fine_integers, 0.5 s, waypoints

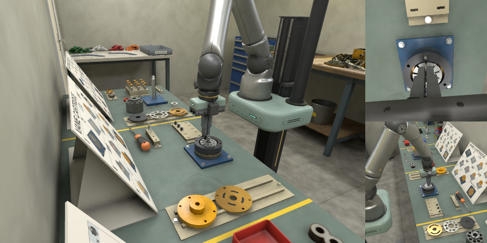R 429 196 85, 0 1 -100, -100 1 0, 2. Base. Camera 816 794 447, -40 -81 -42, -90 44 2
42879,19628,8481,-22102,22274,57,172,0,0,0

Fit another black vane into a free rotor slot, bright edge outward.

42898,19528,7696,-22214,22235,-53,0,4,-3,0
